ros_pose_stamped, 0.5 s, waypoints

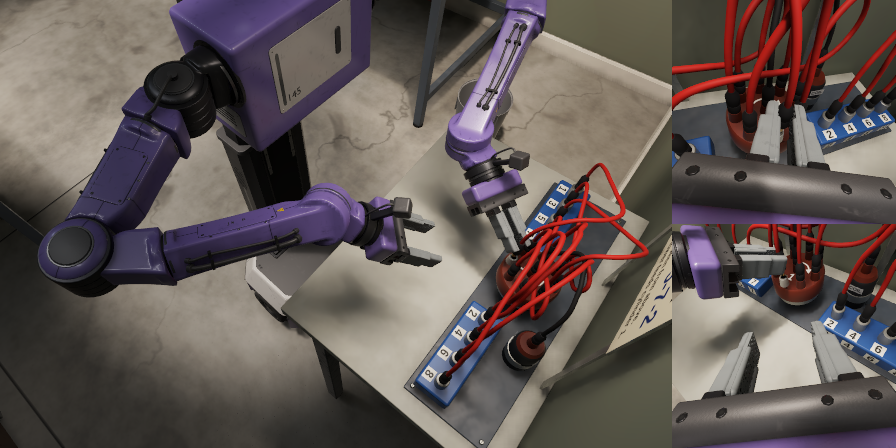R 492 -104 183, 56 60 -57, 74 -68 1, 56. L 601 17 150, 84 -34 -43, -38 -93 0, 14. Base. Camera 645 -455 867, -37 34 -86, 73 69 -4
right_pose: {position: {x: 0.4925, y: -0.1044, z: 0.1829}, orientation: {x: -0.812, y: -0.358, z: -0.424, w: 0.183}}
right_gripper: {position: 0.0560}
left_pose: {position: {x: 0.6013, y: 0.0173, z: 0.1497}, orientation: {x: 0.829, y: -0.162, z: 0.525, w: 0.105}}
left_gripper: {position: 0.0140}
base: {forward: 0.0000, left: 0.0000, turn_left: 0.000}

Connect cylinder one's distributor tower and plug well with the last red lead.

right_pose: {position: {x: 0.4927, y: -0.1049, z: 0.1827}, orientation: {x: -0.812, y: -0.358, z: -0.424, w: 0.182}}
left_pose: {position: {x: 0.6033, y: 0.0196, z: 0.1476}, orientation: {x: 0.829, y: -0.162, z: 0.526, w: 0.105}}
left_gripper: {position: 0.0000}
